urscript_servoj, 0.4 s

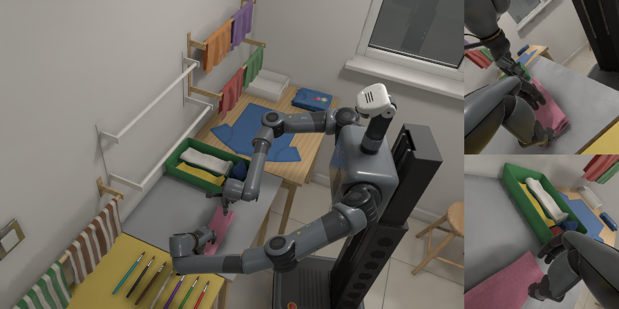R joints 78 21 -84 89 72 -107 166, 529 17 81, -2 12 -99, 13 -98 -12, 49, tips 16 14 124, 27 80 125, 6 80 125, -16 80 121. L joints 63 48 -83 44 -39 86 59, 576 210 61, -7 -16 -98, 42 89 -17, 44, tips 17 -16 123, 26 -77 124, 6 -77 124, -15 -78 121. Torso joints 617. Base. Camera 465 1039 1346, 4 -73 -68, -99 -12 7
servoj([1.3529, 0.3665, -1.4613, 1.5477, 1.2566, -1.8742, 2.8932]) # right
rq_move(124) # right
set_thumb([0.016, 0.014, 0.124]) # right
set_index([0.027, 0.080, 0.125]) # right
set_middle([0.006, 0.080, 0.125]) # right
set_ring([-0.016, 0.080, 0.121]) # right
servoj([1.0945, 0.8451, -1.4537, 0.7593, -0.6758, 1.5063, 1.0288]) # left
rq_move(137) # left
set_thumb([0.017, -0.016, 0.123]) # left
set_index([0.026, -0.077, 0.124]) # left
set_middle([0.006, -0.077, 0.124]) # left
set_ring([-0.015, -0.078, 0.121]) # left
set_torso([0.617])
set_base([0.000, 0.000, 0.0000])

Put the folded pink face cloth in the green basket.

servoj([1.3447, 0.3636, -1.4608, 1.5264, 1.2725, -1.8543, 2.9199]) # right
set_index([0.026, 0.079, 0.125]) # right
set_ring([-0.015, 0.080, 0.121]) # right
servoj([1.0955, 0.7616, -1.4817, 0.6339, -0.6847, 1.5587, 0.9503]) # left
set_thumb([0.017, -0.017, 0.123]) # left
set_torso([0.618])
set_base([0.000, 0.000, 0.0001])
